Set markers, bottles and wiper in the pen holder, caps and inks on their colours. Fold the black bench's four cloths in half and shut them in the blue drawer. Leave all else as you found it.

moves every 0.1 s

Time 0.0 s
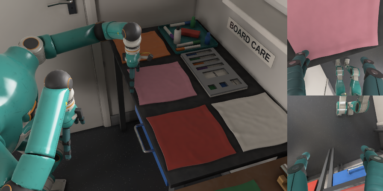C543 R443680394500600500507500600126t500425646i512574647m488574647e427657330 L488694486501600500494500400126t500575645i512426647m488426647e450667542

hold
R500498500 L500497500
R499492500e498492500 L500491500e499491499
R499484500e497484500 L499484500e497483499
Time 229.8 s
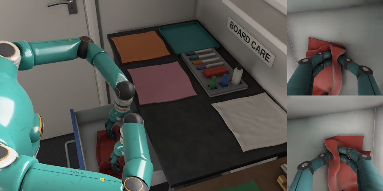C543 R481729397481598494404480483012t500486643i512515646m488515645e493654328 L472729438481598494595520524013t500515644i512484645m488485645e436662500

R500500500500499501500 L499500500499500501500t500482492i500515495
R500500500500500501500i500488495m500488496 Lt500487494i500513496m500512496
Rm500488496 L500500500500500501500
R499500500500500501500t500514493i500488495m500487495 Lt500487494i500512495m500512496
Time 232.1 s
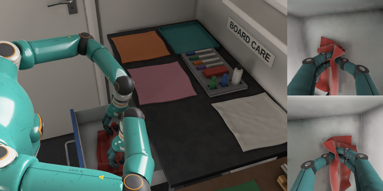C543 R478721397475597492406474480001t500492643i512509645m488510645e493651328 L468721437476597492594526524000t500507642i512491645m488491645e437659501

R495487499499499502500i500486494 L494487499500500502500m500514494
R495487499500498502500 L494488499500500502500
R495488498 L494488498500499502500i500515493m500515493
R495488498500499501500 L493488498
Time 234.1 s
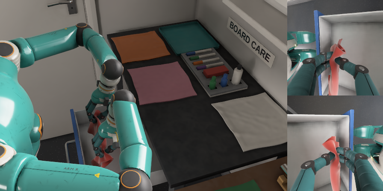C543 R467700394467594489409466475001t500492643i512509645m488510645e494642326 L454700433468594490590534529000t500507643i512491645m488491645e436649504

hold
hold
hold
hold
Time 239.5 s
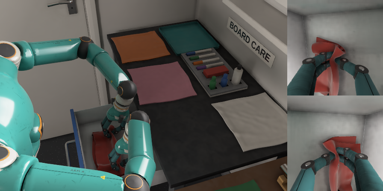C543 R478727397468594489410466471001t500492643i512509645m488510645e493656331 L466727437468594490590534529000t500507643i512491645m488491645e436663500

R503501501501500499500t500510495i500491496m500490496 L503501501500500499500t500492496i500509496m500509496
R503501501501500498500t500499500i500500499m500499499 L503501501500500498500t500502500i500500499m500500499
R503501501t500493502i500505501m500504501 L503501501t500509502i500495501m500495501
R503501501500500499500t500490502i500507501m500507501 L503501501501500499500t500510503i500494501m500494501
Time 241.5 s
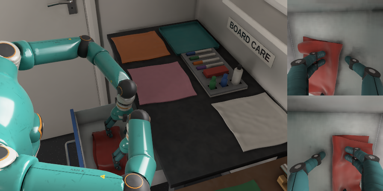C543 R486727400480598493407479470049t500467645i512533647m488532647e493654331 L473727439480598494593521530050t500534646i512467647m488467647e437661500

hold
hold
R500494500501500498500e501493497 L500494500500500498500
R500487500502500496500e502487496 L500487500501500496500
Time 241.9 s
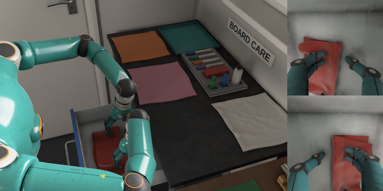C543 R486725400482598495406482470049t500466645i512533647m488533647e493653331 L473725439482598494594519530050t500534646i512467647m488467647e436661500

R500480500502500494500 L500480500502500494500
R500477499502500493500 L500477500502500493500e499483506
R499476499501500494500 L499476500502500494500
R498476499501500496500t500501500i500499500m500499500 L498476500501500496500t500499500i500501500m500501500
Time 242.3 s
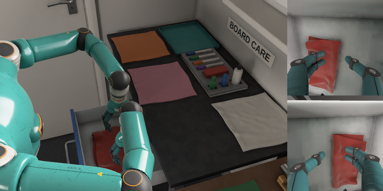C543 R486715400492600497405491470049t500466645i512533647m488533647e494646328 L473715439492600497595509530050t500534646i512467647m488467647e436654503

R497477499501500498500 L497476499501500498500
R497476499500500498500 L497476499501500498500
R496476499500500498500i500499500 L496476499501500498500t500496499i500503499m500503499
R496476499501500497500m500499500 L496476499501500498500t500499500i500501500m500501500
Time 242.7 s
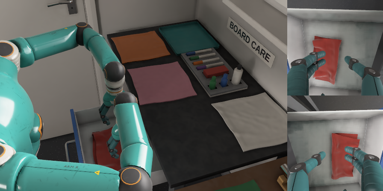C543 R484705399495600498405495469048t500467645i512532647m488532647e494640327 L471704439495600499595505530047t500532645i512469646m488469646e436649504

R496476499t500501500i500499500 L496476499501500498500t500496500i500503500m500503500
R497476498500500498500 L497476499500500498500t500500501i500500501m500500501
R497479498500500498500t500504499i500497499m500497499 L497479499500500498500
R498481500501500498500t500501500i500499500m500499500 L497481499501500498500t500501500
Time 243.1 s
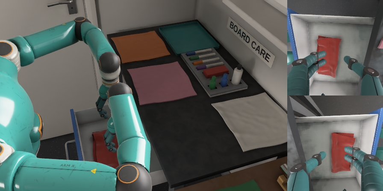C543 R483695399498600500405498469044t500469645i512530646m488530646e493635325 L470695438499600499595501530046t500531646i512469647m488469647e436643505

R498486499 L498485500
R499490499500500499500 L499490500500500499500
L499495500
R500498500
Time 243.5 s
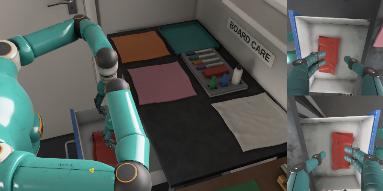C543 R482691399500600500405500469045t500469645i512531646m488530647e493632325 L469691438500600500595500531046t500531646i512469647m488469647e436641505

R500500500
hold
R499501500 L500501500t500499500i500501500m500501500
R498504499t500504499i500497499m500497499 L499504500t500495499i500504499m500504499
R497508498t500503500i500497500m500496500 L496508501500500501500t500496500m500504500
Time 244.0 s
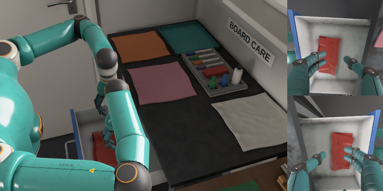C543 R482692398500600500405500469042t500470645i512530646m488529646e493633325 L469692438500600500595500531042t500529645i512471647m488471647e435641505

R496511496500500501500t500504499m500496499e500503496 L494511502t500495499i500505499m500505499
R496513496t500510498i500492499m500492499e500503496 L494513503500500501500t500489497i500509498m500509498e496504504
R496513495500500501500t500504500i500496500m500496500 L493514503t500499500i500501500m500501500
R495513496500500501500t500503501i500496500m500496501 L494513503500500501500t500494499i500504499m500505499
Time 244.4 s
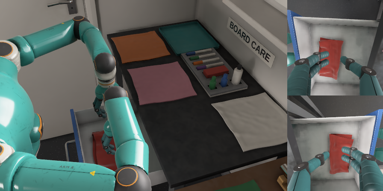C543 R480698396498600500405498469030t500477644i512524646m488523646e493635323 L466698440499600500595502531030t500523644i512476645m488476646e434643507

R494515495499500502500t500501502i500497501m500497501 L493515504t500501502i500500501m500501501
R495514495t500503500i500497500m500497500 L493514503499500501500t500498500i500501500m500502500
R495514495500500501500t500502500i500498500m500497500 L493514503t500491498i500507499m500507499
R495514495500500501500t500505500i500495500m500495500 L493514503500500501500t500496501i500503501m500504501
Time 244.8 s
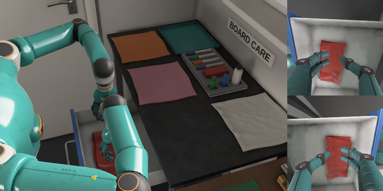C543 R477704394496600499405496469025t500479645i512522646m488520647e493638322 L463704441497600499595503531021t500518644i512480645m488481646e432647509

R496514496500500501500m500495500 L493514503500500502500i500503501
R496514496t500504500i500496500m500495500 L494514503t500499502i500502501m500503501
R495514496499500501500t500505500i500495500m500495500 L494514503499500501500t500497500i500504500m500505500
R495514495t500505500i500495500m500495500 L493514503t500495500i500505500m500506500
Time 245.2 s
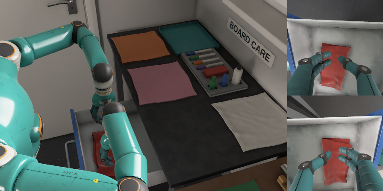C543 R476711392495600498405495469014t500484645i512516646m488514647e493642321 L460710442495600498595505531015t500515646i512483646m488485647e430650510

R495514495500500502500m500495500 L493514503500500501500t500495500i500504500m500505500
R495514496t500505500i500495500m500495500 L494514503500500501500t500495500i500504500m500505500
R495516496t500505500i500495500m500495500 L494516502t500495500i500505500m500506500
R495518497t500505500i500495500m500495500 L494519502t500495500m500505500
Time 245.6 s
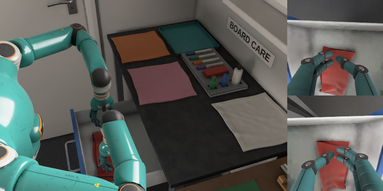C543 R473717390494600498405493469003t500490645i512511647m488509647e492646320 L457717443494600498595506530004t500510646i512488646m488491647e427654511

R496519498t500505500i500495500m500495500 L495519501t500495500i500505500m500506500
R497517498t500504500i500495500m500496500 L496518500i500505500
R498514498t500501499i500499499m500498499 L497514500i500505500
R499510499t500507496i500494497m500494497e500502501 L498510500i500505500
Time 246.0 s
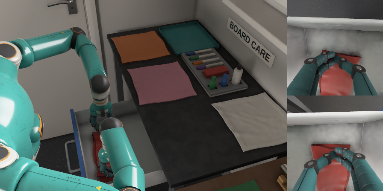C543 R472724389494600498405493469000t500494645i512506646m488505646e492651319 L456724444494600498595506530000t500506646i512493647m488495647e426658511

R499505500t500515492i500489495m500488494 L499505500t500494498i500503499m500505498
Rt500521488i500484492m500483491 Lt500488494i500507496m500510495
Rt500514493i500489496m500488495 Lt500480489i500513493m500517492
Rt500507497i500495498m500493497 L500500500t500479487i500515492m500518491
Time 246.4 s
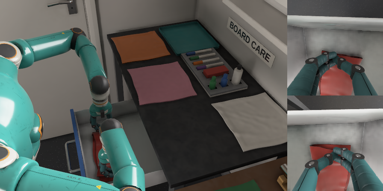C543 R472725389494600498405493469000t500498643i512503645m488502645e492651320 L455725444494600498595506530000t500501644i512496645m488497646e426659511

Rt500499500i500501500m500499500
R500502500t500498500i500502500m500501500 L500502500m500517491
R500503500t500499500 L500503500t500488493i500509496m500511494
R500504500i500501501 L500504500500500501500t500487493m500512494
